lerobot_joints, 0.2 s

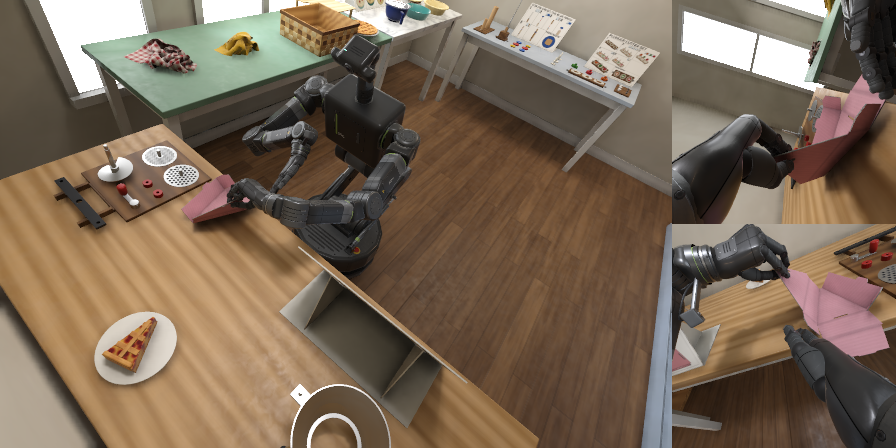R joints 72 14 -55 125 25 -95 121, 501 83 867, 20 78 -60, 92 -36 -17, 30, tips 55 104 74, 27 143 97, 4 154 102, -18 145 98, -39 121 88. L joints 92 13 -32 47 103 -75 -94, 725 30 943, 46 -57 -68, 33 82 -47, 0, tips 15 -40 123, 24 -50 126, 5 -50 124, -10 -43 56, -22 -42 50. Torso joints 120. Base. Camera 1126 597 1676, -58 -32 -75, -64 75 18
{"right_j1.pos": 72.1, "right_j2.pos": 13.6, "right_j3.pos": -55.4, "right_j4.pos": 124.7, "right_j5.pos": 24.6, "right_j6.pos": -94.5, "right_j7.pos": 120.6, "right_grip.pos": 31, "right_thumb_x.pos": 55.3, "right_thumb_y.pos": 103.8, "right_thumb_z.pos": 74.1, "right_index_x.pos": 27.0, "right_index_y.pos": 143.0, "right_index_z.pos": 97.2, "right_middle_x.pos": 4.2, "right_middle_y.pos": 153.8, "right_middle_z.pos": 101.8, "right_ring_x.pos": -18.1, "right_ring_y.pos": 144.9, "right_ring_z.pos": 97.5, "right_little_x.pos": -39.4, "right_little_y.pos": 120.7, "right_little_z.pos": 88.1, "left_j1.pos": 92.2, "left_j2.pos": 12.7, "left_j3.pos": -32.0, "left_j4.pos": 46.8, "left_j5.pos": 103.3, "left_j6.pos": -75.0, "left_j7.pos": -94.1, "left_grip.pos": 0, "left_thumb_x.pos": 15.2, "left_thumb_y.pos": -39.7, "left_thumb_z.pos": 123.2, "left_index_x.pos": 24.1, "left_index_y.pos": -49.9, "left_index_z.pos": 125.5, "left_middle_x.pos": 5.0, "left_middle_y.pos": -49.9, "left_middle_z.pos": 124.1, "left_ring_x.pos": -10.3, "left_ring_y.pos": -43.0, "left_ring_z.pos": 55.6, "left_little_x.pos": -21.9, "left_little_y.pos": -41.6, "left_little_z.pos": 50.5, "t1.pos": 119.7, "forward.pos": 0.0, "left.pos": 0.0, "turn_left.pos": 0.0}

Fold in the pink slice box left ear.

{"right_j1.pos": 72.4, "right_j2.pos": 12.5, "right_j3.pos": -55.4, "right_j4.pos": 120.4, "right_j5.pos": 24.3, "right_j6.pos": -91.7, "right_j7.pos": 119.0, "right_grip.pos": 31, "right_thumb_x.pos": 55.3, "right_thumb_y.pos": 103.7, "right_thumb_z.pos": 74.1, "right_index_x.pos": 27.0, "right_index_y.pos": 143.3, "right_index_z.pos": 96.6, "right_middle_x.pos": 4.1, "right_middle_y.pos": 153.9, "right_middle_z.pos": 101.7, "right_ring_x.pos": -17.3, "right_ring_y.pos": 144.6, "right_ring_z.pos": 97.9, "right_little_x.pos": -40.2, "right_little_y.pos": 122.5, "right_little_z.pos": 85.4, "left_j1.pos": 92.2, "left_j2.pos": 12.7, "left_j3.pos": -32.1, "left_j4.pos": 46.8, "left_j5.pos": 103.3, "left_j6.pos": -75.0, "left_j7.pos": -94.2, "left_grip.pos": 0, "left_thumb_x.pos": 19.7, "left_thumb_y.pos": -77.9, "left_thumb_z.pos": 101.0, "left_index_x.pos": 15.6, "left_index_y.pos": -25.2, "left_index_z.pos": 111.6, "left_middle_x.pos": 5.0, "left_middle_y.pos": -35.0, "left_middle_z.pos": 115.0, "left_ring_x.pos": -10.4, "left_ring_y.pos": -43.2, "left_ring_z.pos": 55.2, "left_little_x.pos": -21.5, "left_little_y.pos": -41.6, "left_little_z.pos": 50.5, "t1.pos": 119.7, "forward.pos": -0.1, "left.pos": 0.0, "turn_left.pos": 0.0}
